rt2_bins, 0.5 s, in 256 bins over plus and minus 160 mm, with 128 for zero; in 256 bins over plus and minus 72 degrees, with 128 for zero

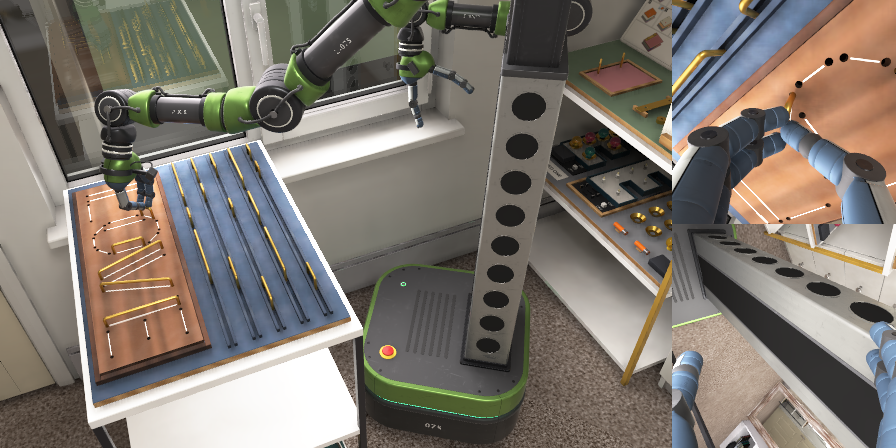R 66 -146 910, -65 27 -71, -76 -20 62, 126, tips 0 -75 146, 12 74 147, -12 74 147. L 685 283 857, -4 -21 -98, 17 96 -21, 0, tips 0 6 144, 12 -5 146, -12 -5 146. Base. Camera -48 1239 1754, 21 -72 -67, -97 -24 -5

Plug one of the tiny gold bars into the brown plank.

0 128 128 128 128 128 128 0 128 128 128 128 128 128 128 128 128 126 127 119 128 128 128 255 128 122 124 128 133 126 128 133 126 128 128 128
